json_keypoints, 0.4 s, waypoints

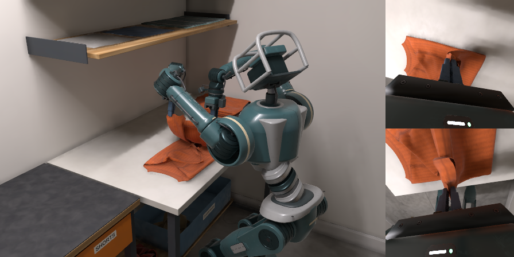R 298 18 976, -4 13 -99, 25 -96 -13, 7. L 512 76 977, 4 14 -99, 26 -96 -12, 3. Base. Camera -714 1170 1595, 65 -65 -39, -71 -71 1
{"right": {"points": [303.3, 2.6, 1095.0, 295.1, 30.8, 977.8, 301.8, 5.0, 974.3]}, "left": {"points": [508.1, 59.1, 1095.5, 515.4, 64.6, 975.3, 509.3, 86.8, 978.2]}, "base": [0.0, 0.0, 0.000]}

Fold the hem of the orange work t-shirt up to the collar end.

{"right": {"points": [292.7, 42.6, 1063.4, 285.5, 68.8, 945.8, 291.8, 44.6, 942.7]}, "left": {"points": [502.5, 100.1, 1064.1, 508.4, 102.8, 943.6, 501.9, 126.9, 946.4]}, "base": [0.1, -0.1, 0.000]}
